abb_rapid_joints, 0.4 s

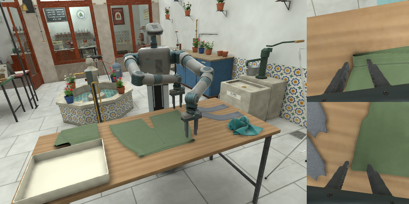R joints 80 -15 -104 104 -103 82 -84, 327 203 58, 0 0 -100, 42 -91 0, 54. L joints 79 29 -91 59 85 -79 55, 758 279 47, 0 0 -100, 42 -91 0, 54. Torso joints 719. Base. Camera 1798 164 728, -92 -11 -39, -9 99 -7
T_ROB_R: MoveAbsJ [79.6,-14.8,-104.0,104.2,-102.6,81.8,-83.7], vmax, fine, tool0;
T_ROB_R: g_MoveTo 54.4;
T_ROB_L: MoveAbsJ [78.6,28.8,-91.3,58.7,84.9,-78.9,55.2], vmax, fine, tool0;
T_ROB_L: g_MoveTo 54.0;
Set_torso [719.4];
Set_base [0.0,0.0,0.0];

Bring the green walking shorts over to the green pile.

T_ROB_R: MoveAbsJ [77.6,-15.4,-106.3,102.9,-104.9,80.2,-83.8], vmax, fine, tool0;
T_ROB_L: MoveAbsJ [77.5,28.4,-91.2,57.7,84.4,-77.8,54.8], vmax, fine, tool0;
Set_base [0.0,-0.1,0.0];
